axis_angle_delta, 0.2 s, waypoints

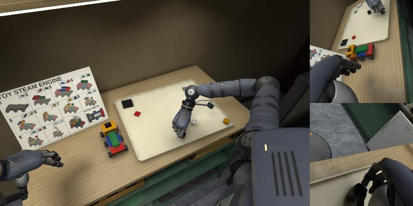R 343 -384 27, -1 7 -100, -2 100 7, 7, tips 18 31 106, 18 63 108, 6 43 70, -10 40 62, -21 40 56. L 614 131 254, 0 0 -100, 8 100 0, 96, tips 15 12 123, 21 -106 124, 4 -106 125, -13 -107 122, -28 -104 102. Base. Camera 216 192 818, 32 -63 -71, -89 -46 2

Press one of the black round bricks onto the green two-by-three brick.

right position: 3.2 2.8 2.1; rotation: 0.00 0.00 -1.00 4.5; gripper: 0.3; thumb: 0.0 0.3 -0.2; index: 0.0 -0.3 -0.2; middle: 0.0 0.0 -0.3; ring: 0.0 0.0 -0.3; little: 0.0 0.0 -0.2
left position: 0.0 0.0 0.0
base: 0.0 0.0 0.0
